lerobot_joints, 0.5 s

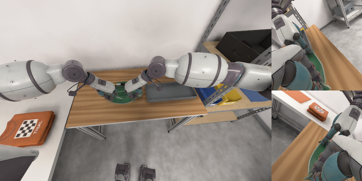R joints 99 38 -95 119 89 -49 -26, 497 65 910, 1 1 -100, -20 98 1, 0, tips 20 48 154, 29 64 155, 5 60 154. L joints 75 75 -71 131 89 -49 -31, 469 206 910, 1 0 -100, -20 98 0, 0, tips 21 -46 155, 30 -63 155, 6 -60 155. Torso joints 480. Camera 187 9 1432, 57 7 -82, 13 -99 0
{"right_j1.pos": 99.1, "right_j2.pos": 37.7, "right_j3.pos": -94.7, "right_j4.pos": 118.7, "right_j5.pos": 89.1, "right_j6.pos": -48.8, "right_j7.pos": -26.0, "right_grip.pos": 0, "right_thumb_x.pos": 20.0, "right_thumb_y.pos": 47.8, "right_thumb_z.pos": 154.2, "right_index_x.pos": 29.5, "right_index_y.pos": 63.6, "right_index_z.pos": 155.2, "right_middle_x.pos": 5.0, "right_middle_y.pos": 60.2, "right_middle_z.pos": 154.2, "left_j1.pos": 75.1, "left_j2.pos": 75.0, "left_j3.pos": -71.1, "left_j4.pos": 131.0, "left_j5.pos": 89.0, "left_j6.pos": -49.2, "left_j7.pos": -30.6, "left_grip.pos": 0, "left_thumb_x.pos": 21.0, "left_thumb_y.pos": -45.6, "left_thumb_z.pos": 154.9, "left_index_x.pos": 30.2, "left_index_y.pos": -63.3, "left_index_z.pos": 155.1, "left_middle_x.pos": 6.0, "left_middle_y.pos": -60.5, "left_middle_z.pos": 154.9, "t1.pos": 480.5}

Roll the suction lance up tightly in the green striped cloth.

{"right_j1.pos": 103.9, "right_j2.pos": 32.5, "right_j3.pos": -88.8, "right_j4.pos": 106.1, "right_j5.pos": 101.8, "right_j6.pos": -56.5, "right_j7.pos": -34.5, "right_grip.pos": 0, "right_thumb_x.pos": 22.8, "right_thumb_y.pos": 67.4, "right_thumb_z.pos": 147.6, "right_index_x.pos": 28.9, "right_index_y.pos": 50.1, "right_index_z.pos": 150.0, "right_middle_x.pos": 5.8, "right_middle_y.pos": 55.6, "right_middle_z.pos": 151.9, "left_j1.pos": 83.0, "left_j2.pos": 69.5, "left_j3.pos": -65.7, "left_j4.pos": 120.0, "left_j5.pos": 99.7, "left_j6.pos": -60.0, "left_j7.pos": -35.5, "left_grip.pos": 0, "left_thumb_x.pos": 23.0, "left_thumb_y.pos": -68.1, "left_thumb_z.pos": 147.3, "left_index_x.pos": 29.0, "left_index_y.pos": -49.6, "left_index_z.pos": 150.2, "left_middle_x.pos": 6.4, "left_middle_y.pos": -56.0, "left_middle_z.pos": 152.6, "t1.pos": 480.9}
